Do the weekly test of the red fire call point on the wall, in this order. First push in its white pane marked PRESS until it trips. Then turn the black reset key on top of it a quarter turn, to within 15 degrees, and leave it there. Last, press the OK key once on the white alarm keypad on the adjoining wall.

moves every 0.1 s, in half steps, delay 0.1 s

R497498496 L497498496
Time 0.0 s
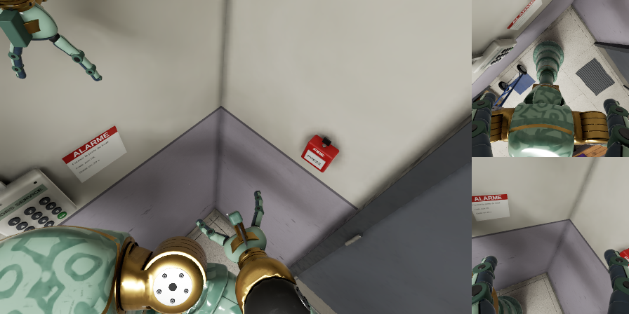C556 R505600292474548584588476541083t500451596i500549597e546633246 L444569328500600500600500505083t500550596i500451597e400558295

E490490
E465467
E434438
E411417
E408414
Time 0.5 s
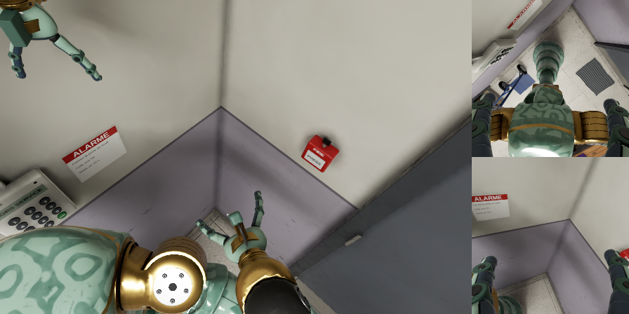C556 R506600292474548584588476541083t500451596i500549597e546633246 L444569328500600500600500505083t500550596i500451597e400558295

L497500497 E428433
hold
hold
hold
hold
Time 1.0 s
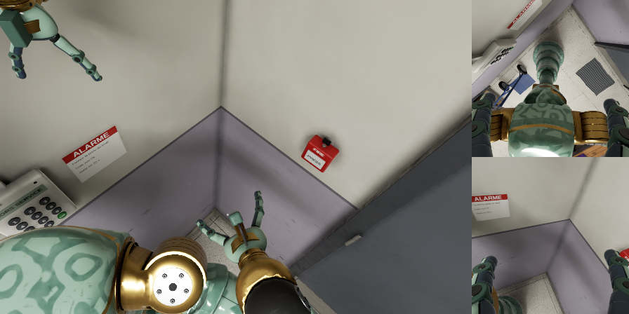C556 R506600292474548584588476541083t500451596i500549597e546633246 L444569328500600500600500505083t500550596i500451597e400558295

hold
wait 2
R517510512498504504500t500508500i500488500
R539520528495510506500t500512500
R559530540495516509500t500511500i500489500
R571538549493520511500t500509499i500490499
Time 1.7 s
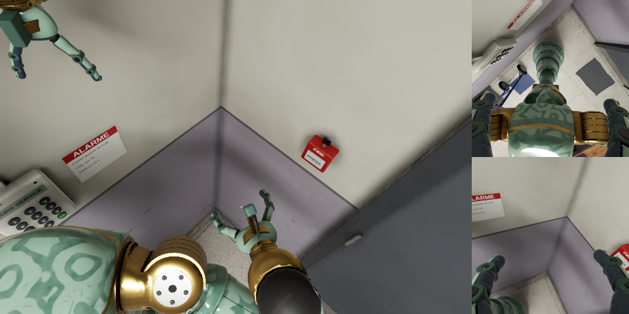C556 R511603296476549584591480537068t500459597i500539597e545637244 L444569328500600500600500505083t500550596i500451597e400558295

R573544555491522512500t500507500i500489500
R571546556492524509500t500506500i500489500
R567550557491528507500t500505500i500488500
R565552558492530506500t500506500i500489500
R562554560494532505500t500507500i500495500
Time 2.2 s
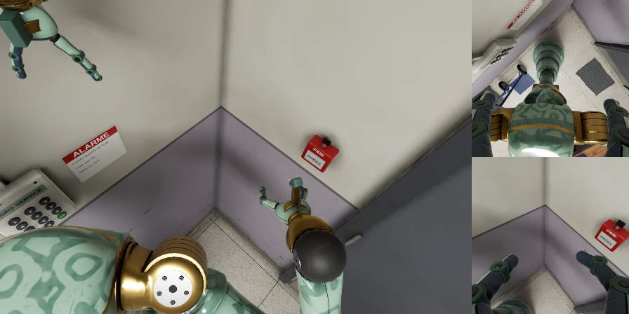C556 R531615312490554584598491517044t500469597i500524597e540643240 L444569328500600500600500505083t500550596i500451597e400558295

R558556561494532505500t500508500i500496500
R555558564495534504500t500507500e510490513
R552558563496536501500t500505500e515490519
R548560564496536498500t500502499i500497499e519486528
R546564566499538498500t500507498i500489497
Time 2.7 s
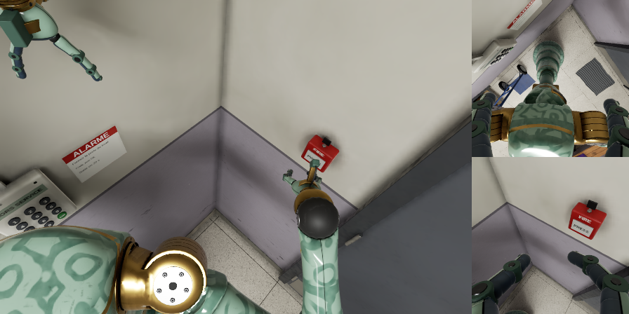C556 R548631329513558580599495487029t500479597i500519597e542641241 L444569328500600500600500505083t500550596i500451597e400558295

R544566567500538497500t500502500i500499500
R540562565502536496500
R532552554502530496500i500505501
R522538538502524496500
R510520520500514497500
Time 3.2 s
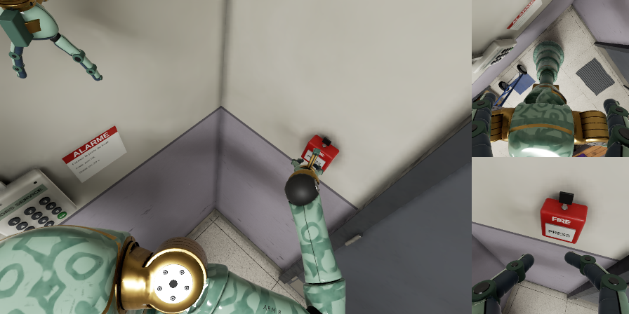C556 R559648346538558572590493458024t500481596i500517597e548637252 L444569328500600500600500505083t500550596i500451597e400558295

hold
hold
hold
hold
hold
R498496497
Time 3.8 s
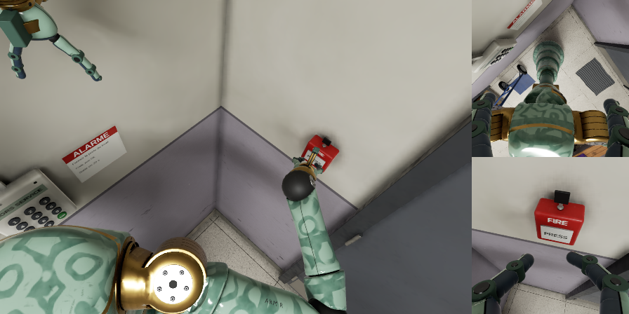C556 R560649347542557571589492454025t500481596i500518597e549636255 L444569328500600500600500505083t500550596i500451597e400558295

R496496495e498508501
hold
R495496496
hold
hold
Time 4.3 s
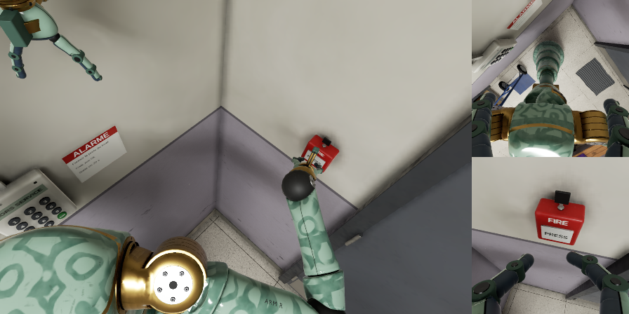C556 R560649347541557571589492454025t500481596i500518597e549637255 L444569328500600500600500505083t500550596i500451597e400558295

R505520509502508503500
R512544521502516506500
R516560531503520508500
R518568536503520508500
R524570540505516506500e513468559
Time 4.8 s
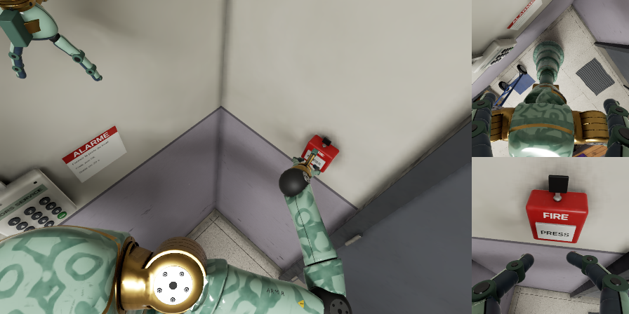C556 R563659353547558567583497444025t500481596i500518597e550635260 L444569328500600500600500505083t500550596i500451597e400558295

R528566539502510503500e512454564
R527556532501506502500e508458562
R524542527e502472554
R519522521
R515506516
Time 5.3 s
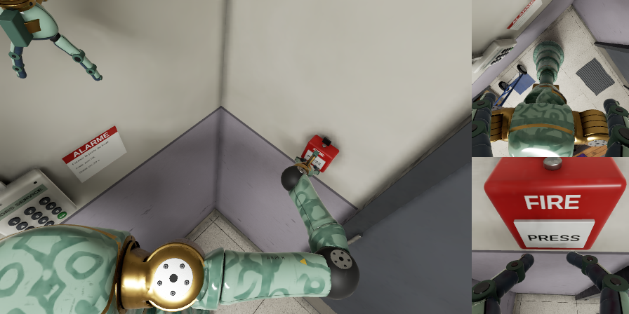C556 R571674362550558564579500439025t500481596i500518597e553626275 L444569328500600500600500505083t500550596i500451597e399558295

R510500510
R506498508
R505496506
R505496506
Ri500501501
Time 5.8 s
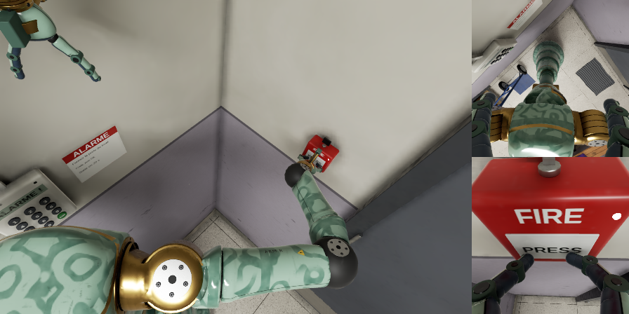C556 R573675365550558564579500438025t500481596i500517596e553624279 L443569327500600500600500505083t500550596i500451597e399558295

hold
Ri500502502
Ri500503502
R499496506i500503503
R489494493i500504503
R480488480500496500500
R480470475498486501500i500501501e504506454
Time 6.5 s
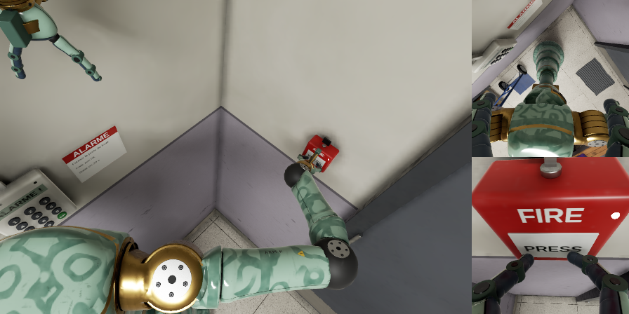C556 R572674364550558564579500439027t500481596i500520598e553625279 L444569328500600500600500505083t500550596i500451597e400558295

R487444480498476501500i500499499e502500450
R493434485497468500500i500498499
R497436492498466501500
R503442500498466501500i500499499
R508448507500466500500
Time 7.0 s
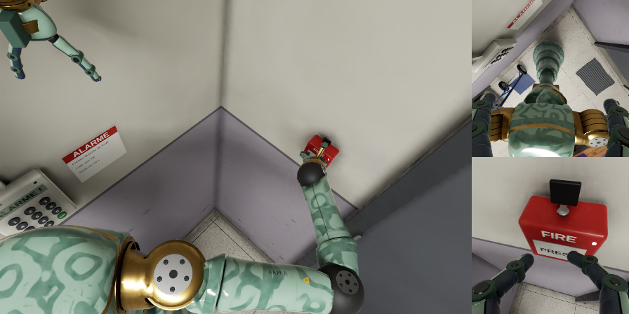C556 R570661361532560573591501459026t500481596i500519597e553625268 L443569327500600500600500505083t500550596i500451597e399558295

R511454511500466500500
R514460512499466498500
R518470516499464498500
R522480521500466500500
R521496524503468500500
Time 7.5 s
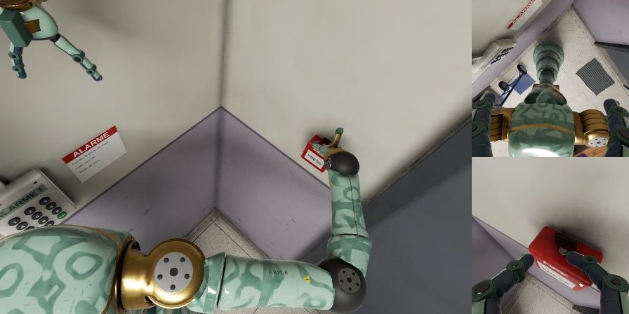C556 R575651365508561579599500489025t500481596i500518597e553623269 L444569328500600500600500505083t500550596i500451597e399558295

R518510524502472499500t500505500i500495500
R510516513502484499500
R501516502t500505500
R498514494t500505500i500495500
R496508495t500505500i500495500
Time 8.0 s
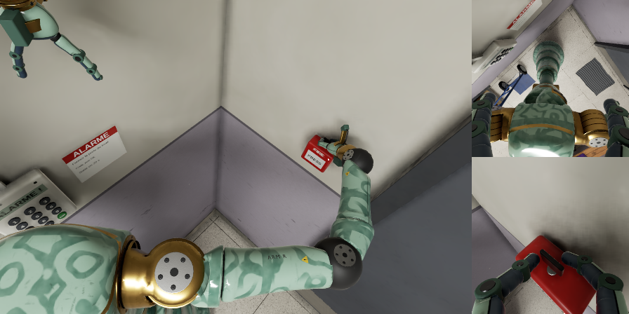C556 R578655370496560580600500505016t500486596i500514597e553622278 L444569328500600500600500505083t500550596i500451597e399558295

Rt500505500
R496500498t500505500i500495500
Rt500505500i500495500
Rt500500499i500495500
R496498495500506500500t500507497i500490496
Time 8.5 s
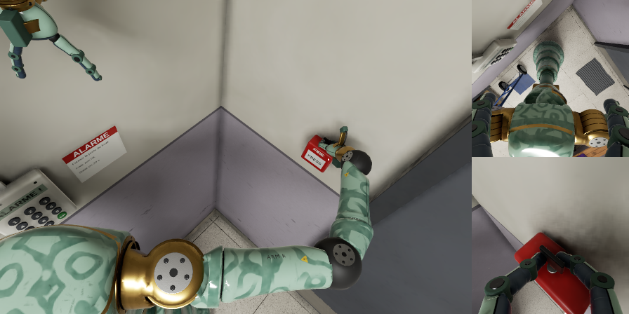C556 R578656370496560580600500505006t500492597i500509597e553622278 L444569328500600500600500505083t500550596i500451597e399558295

R496498495500512500500t500519488i500474482
R495498496499524498500t500524484i500469473
R493498498500534500500t500515491i500477484
R492496496500538500500t500513494i500479487
R492496496500538500500t500514493i500477485
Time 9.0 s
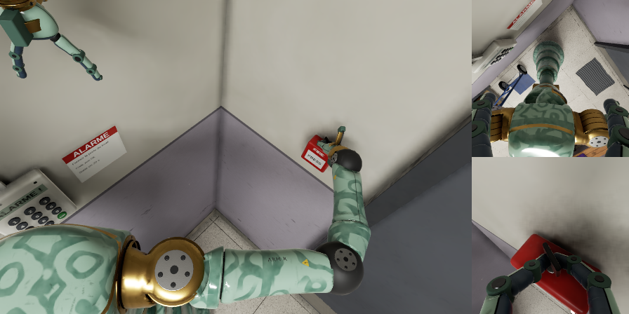C556 R578656370512560579599500485000t500496595i500506596e553622276 L444569328500600500600500505083t500550596i500451597e399558295

R492496496500538500500t500517490i500473480
R493496498500538500500t500520486i500470474
R493498498500538500500t500522483i500467469
R493496498501538502500t500524480i500466464
R493496498501538502500t500525478i500465459
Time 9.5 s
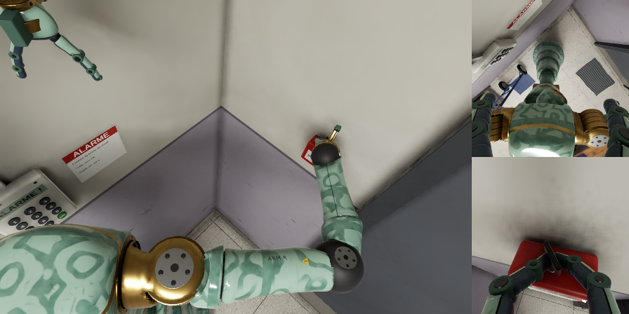C556 R578656370538560570588500453000t500497595i500506596e553622276 L444569328500600500600500505083t500550596i500451597e399558295

R495496496500540500500
R495496496500540500500t500524479
R493496498500540500500
R493496498502538499500
R492496496502538499500
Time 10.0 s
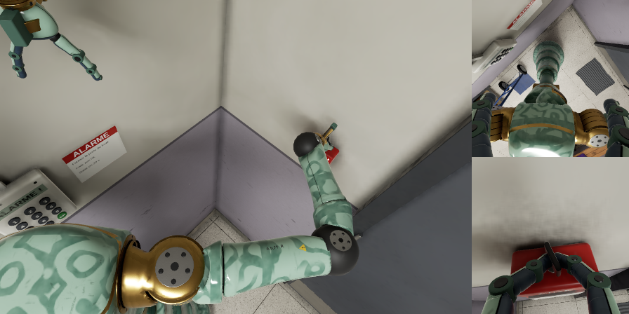C556 R578656370560560553566500425000t500497594i500506596e552621283 L444569328500600500600500505083t500550596i500451597e399558295

R492496496500538500500
R493496498498538501500
R492496496498532501500e488490540 Le508502507
R494496495500522500500t500519486i500468471
R494494495500512500500t500507496i500486493
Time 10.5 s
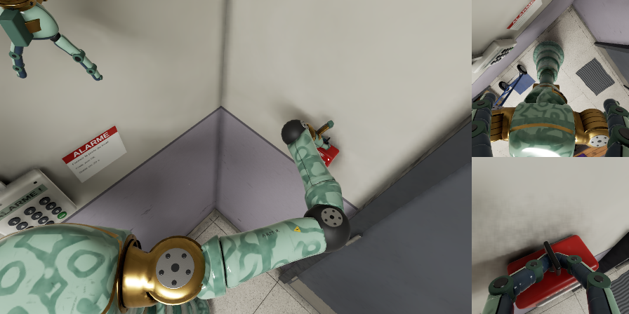C556 R578656370573560533541500409000t500497595i500506596e550620292 L444569328500600500600500505083t500550596i500451597e399558294

Rt500499500i500501500
R492492493t500497500i500503500
R490490490t500496500i500505500
R488488484t500493500i500505499
R484484479t500493501i500505499
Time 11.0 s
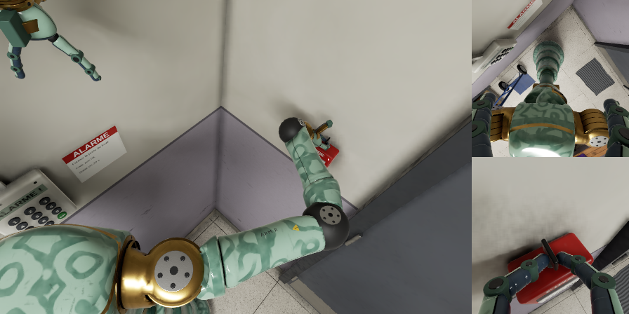C556 R576654369574560530537500407006t500493595i500510597e550620294 L443569327500600500600500505083t500550596i500451597e399558295

R474478470i500503500
R465474461
R462474458
R468478462
R479486476
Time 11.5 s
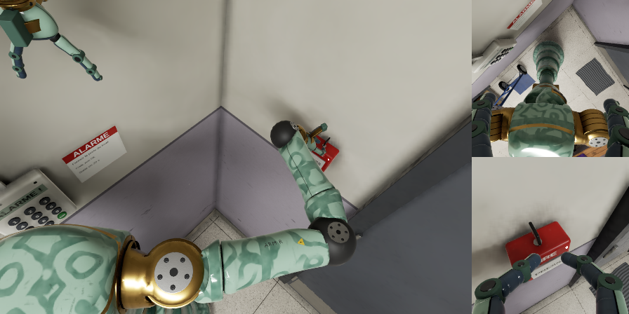C556 R569649361574560530538500407015t500487596i500514597e551620287 L444569328500600500600500505083t500550596i500451597e399558295

hold
hold
hold
E502500
E515502
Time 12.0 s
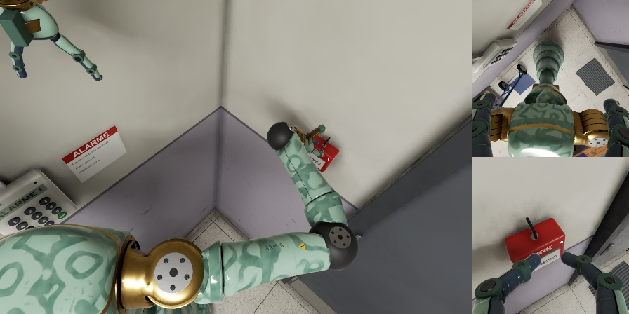C556 R568648359574560530537500407015t500487596i500514597e552620285 L444569328500600500600500505083t500550596i500451597e399558295

E539505
E570510
E602514
E628518
E647521
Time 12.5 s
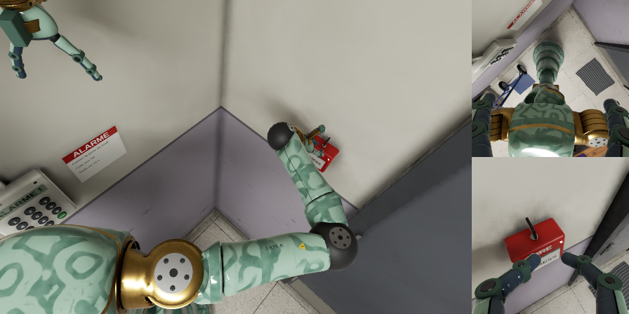C556 R568648359574560530537500407015t500487596i500514597e552620285 L444569328500600500600500505083t500550596i500451597e399558295

E657522
E658522
E648521
E629518
E601514
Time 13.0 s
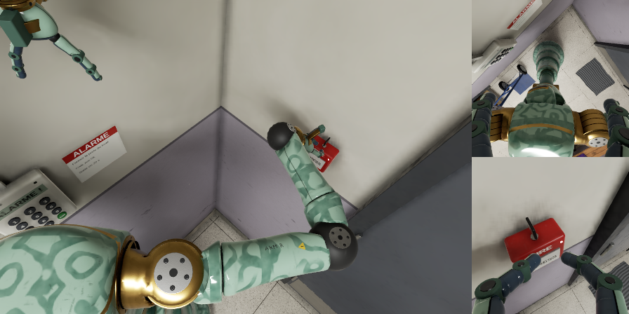C556 R568648359574560530537500407015t500487596i500514597e552620285 L444569328500600500600500505083t500550596i500451597e399558295

E568509
hold
hold
hold
hold
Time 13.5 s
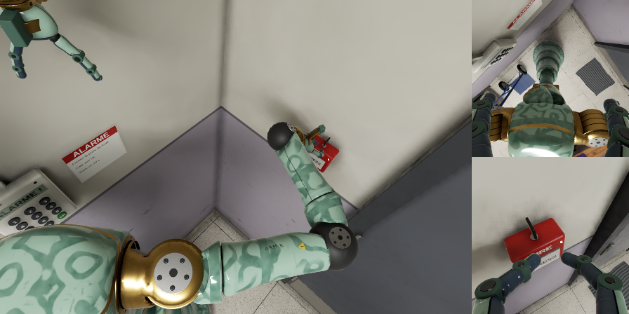C556 R568648359574560530537500407015t500487596i500514597e552620285 L444569328500600500600500505083t500550596i500451597e399558295

hold
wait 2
R484500490499500510500t500504500i500495500
R473504485500500520500
R461508480501498528500i500495500
R454512476498498534500t500504500i500495500
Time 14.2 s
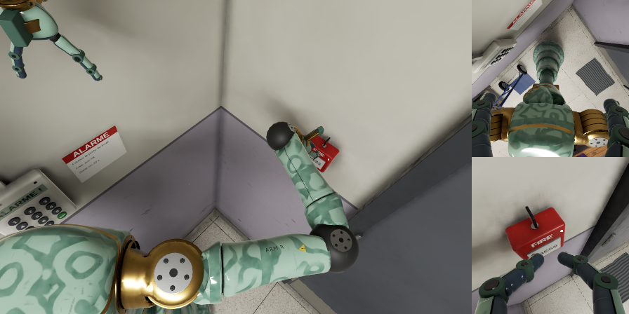C556 R564649358568567530537504407009t500490596i500510597e552620284 L444569328500600500600500505083t500550596i500451597e399558295

R448514476497498538500t500504500i500495500
R448514476498498540500i500495500
R446514476499498538500t500504501i500495500
R446514476498498537500t500504501i500495500
R446514476497498538500t500501500i500497499
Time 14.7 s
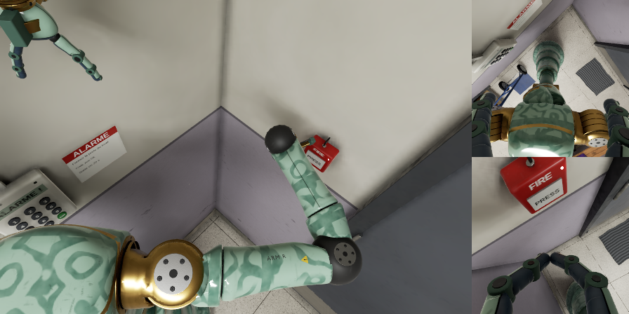C556 R550654352541586530536516408000t500495597i500504597e553621280 L444569328500600500600500505083t500550596i500451597e399558295

R444514477497496538500t500510494i500484491
R443516476495496537500t500514492i500479487
R440516476495496537500t500516491i500477485
R439518477494498538500t500507497i500489495
R439518477494498538500t500503498i500493497
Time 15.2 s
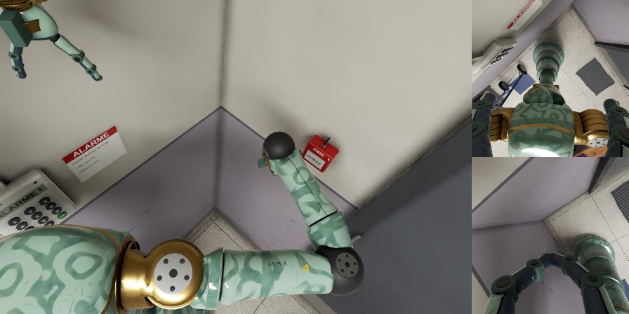C556 R535659347508596528532524408000t500497596i500503597e553622276 L444569328500600500600500505083t500550596i500451597e399558295

R436518477494496538500i500493497
R433518478495496537500t500503498
R432520476492496537500
R430520475492496537500i500493497
R427520478492498537500e499506501
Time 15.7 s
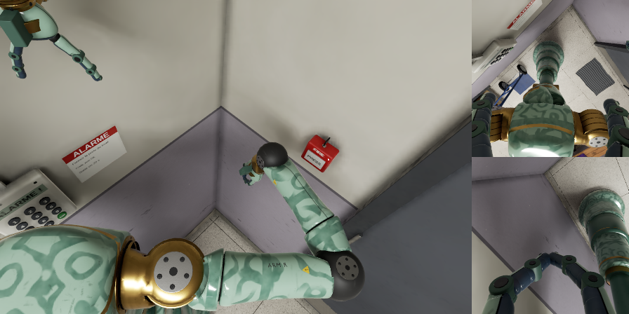C556 R517664341474594522525528408000t500495596i500503597e553622274 L444569328500600500600500505083t500550596i500451597e399558295

R424520478490498537500i500494497e499506507
R420520476490496537500e499504516
R416522475490496537500t500503498
R412524474488498536500
R407522473487498534500
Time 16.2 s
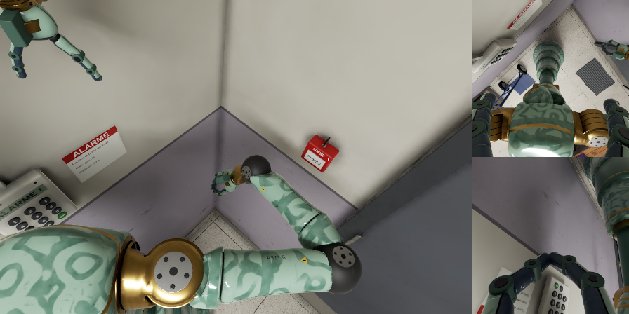C556 R496670336443581513518527406000t500495596i500503597e553623277 L444569328500600500600500505083t500550596i500451597e400558295

R403522474487498534500
R399522473485500533500
R397522471484502532500i500495497e483504573
R396520470484502529500e474506583
R395518471485504524500
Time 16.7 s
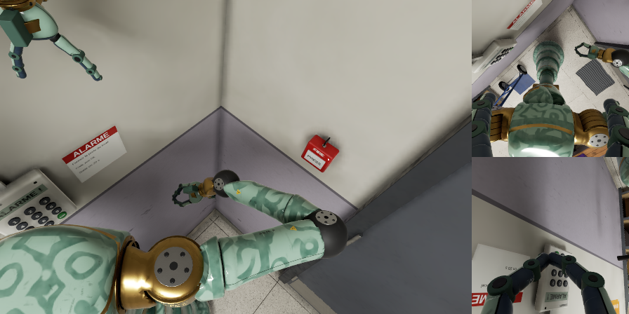C556 R470676329421561503511519402000t500495596i500502597e550624291 L444569328500600500600500505083t500550596i500451597e400558295

R392516469485504522500
R393512467484506520500
R393510467483508517500
R393508464483510515500t500503498e390486619
R393506464485512510500e376500601
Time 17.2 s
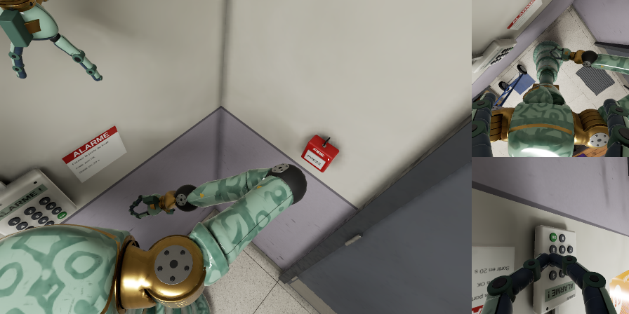C556 R442680322411546499504505400000t500495596i500503596e536626318 L444569328500600500600500505083t500550596i500451597e399558295

R394504463485514507500e377516576
R399502461487516505500e375522558
R416498464490514502500
R436496472492510500500
R466498484494506500500
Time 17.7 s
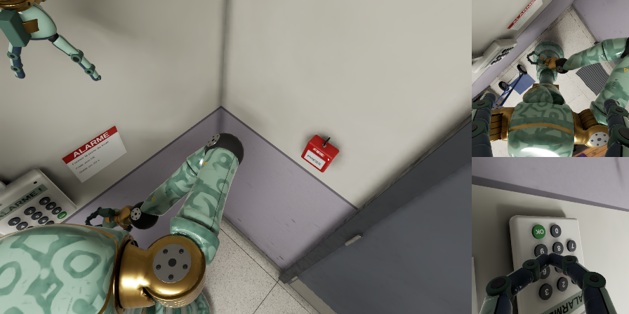C556 R417681314409542505491493401000t500495595i500503596e504629337 L443569328500600500600500505083t500550596i500451597e400558295

hold
R500498497i500496498
hold
R497500497
R483508500
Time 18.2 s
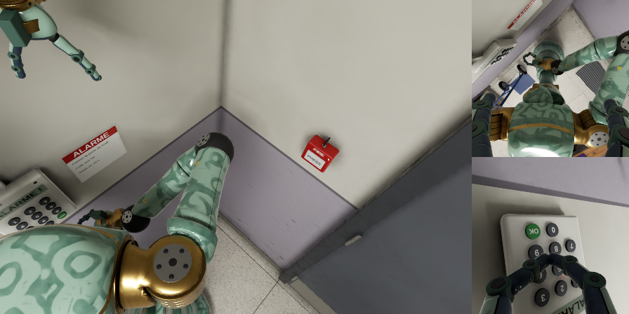C556 R414680313409542506490491401000t500495595i500503596e498630339 L443569328500600500600500505083t500550596i500451597e400558295

R466518504
R452524507
R448526508
R452526507
R458522507
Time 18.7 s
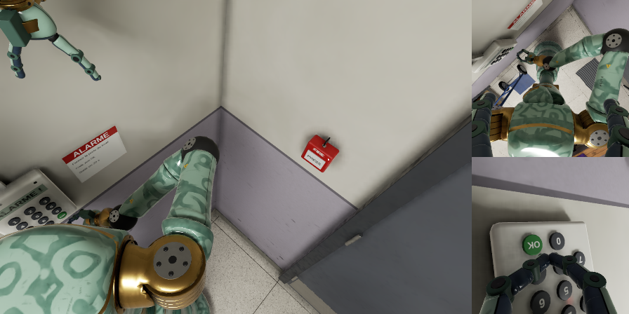C556 R404686315409542506490491401000t500495595i500503596e490635339 L443569328500600500600500505083t500550596i500451597e400558295

R469512509e470504499
R479502510e480496500
R487498507
R492498506
R494498506t500502499
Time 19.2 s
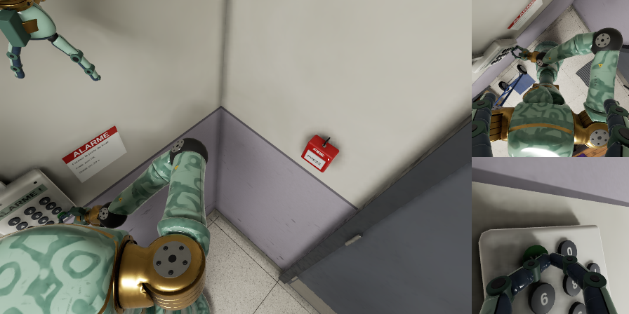C556 R397688317409542505490491401000t500496595i500503596e484637339 L443569328500600500600500505083t500550596i500451597e400558295

R493500504
hold
R497498500t500510494i500479485
R507498490t500519483i500468466
R519498480t500521480i500468461
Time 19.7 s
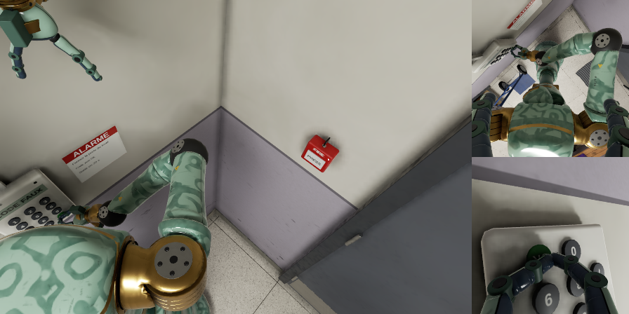C556 R397688318409541506490491401000t500498593i500503596e483637339 L444569328500600500600500505083t500550596i500451597e400558295

R539490471t500514488i500473475
R556478470t500508493i500478482
R569464480t500495502i500492496
R572456488t500467509i500525508e566458500
R547468495t500448504i500549501
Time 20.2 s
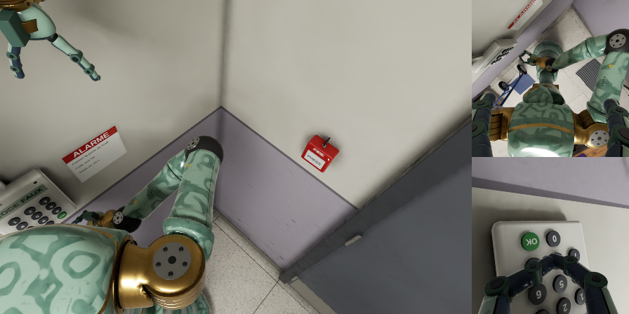C556 R410683313409542506489491401000t500497592i500503595e493634339 L443569328500600500600500505083t500550596i500451597e399558295

Ri500549499
R500498497
Rt500492497i500513495
Rt500499499
Rt500501500
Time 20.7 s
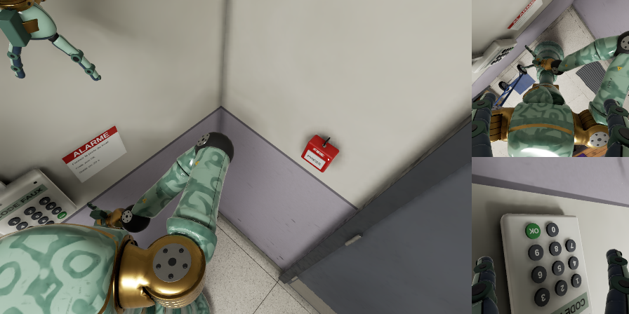C556 R414680313409542506490491401083t500447595i500551597e498630339 L443569328500600500600500505083t500550596i500451597e399558295

Rt500502501i500500501
hold
Ri500499501
Rt500501500
Rt500501500
